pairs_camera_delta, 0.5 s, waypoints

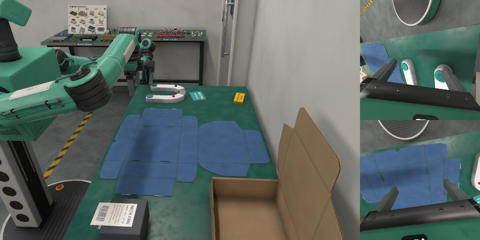R -191 -140 1106, 1 85 53, 5 -53 85, 110. L -202 -236 1539, -6 100 -7, 39 9 92, 110. Base. Camera 687, -1 -85 -53

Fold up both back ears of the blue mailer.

R: position x=+2 y=+1 z=+0 rotation rx=+0.1 ry=+0.0 rz=+0.0 | L: position x=+31 y=+21 z=-31 rotation rx=-1.6 ry=+2.6 rz=+1.5 grip=+1 | base forward=+0 left=+0 turn_left=-0.1
